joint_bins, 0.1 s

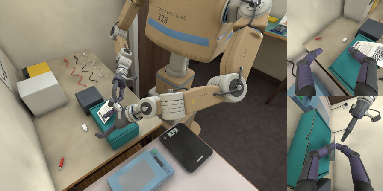R joints 25 24 -69 96 16 -17 47, 465 -2 134, 74 64 -22, 33 -5 94, 0, tips 0 -6 145, 0 5 145. L joints 52 19 -45 64 -47 -14 132, 588 74 148, 49 -64 -60, -80 -60 -2, 70, tips 0 43 146, 0 -43 146. Torso joints 545. Base. Camera 720 442 674, -49 -50 -71, -72 70 0

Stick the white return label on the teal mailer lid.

131 125 130 125 118 124 139 0 128 128 128 128 128 128 129 124 125 120 130 132 121 142 128 128 128 128 128 128 128 128 128 128
